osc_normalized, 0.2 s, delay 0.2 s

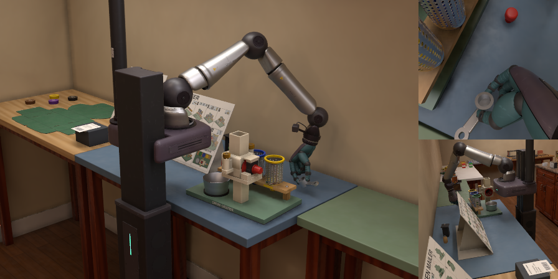R 429 -280 930, -27 -48 -83, -2 87 -50, 18, tips 16 23 125, 16 67 126, 7 45 63, -10 43 56, -22 42 51. Base. Camera -1181 -1453 1759, 66 68 -32, 72 -69 0

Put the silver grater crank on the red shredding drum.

[0.037, -0.004, 0.003, -0.103, -0.147, -0.142, 0.93, 0.000, 0.000, 0.000, 0.000, 0.000, 0.000, 0.000, 0.000, 0.000, 0.000, 0.000, 0.000, 0.000, 0.000, 0.000, 0.000, 0.000, 0.000]
